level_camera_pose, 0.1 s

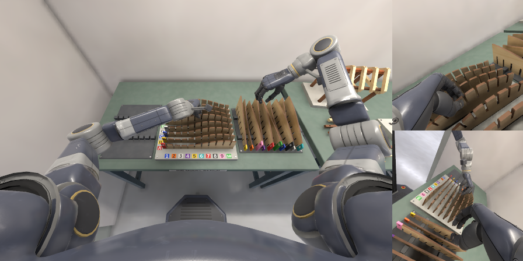R 311 429 439, 0 100 0, -100 0 0, 16, tips 15 32 124, 24 62 125, 6 63 125, -9 40 66, -22 39 59. L 14 540 443, 25 96 8, -10 11 -99, 1, tips 15 -38 124, 22 -54 126, 4 -53 125, -13 -51 122, -28 -50 109. Base. Head 0 57. Camera 664, 0 84 54, 100 0 0
R578607360500600500400500500016t500500500i500500500m500500500r500500500l500500500 L504635361525596508490511401001t500500500i500500500m500500500r500500500l500500500 B500500500 E500500

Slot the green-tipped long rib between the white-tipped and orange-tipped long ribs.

Rt500499499r500500501l500500501 L503635361525596510490512401000t500481493i498511496m500504498r501503498
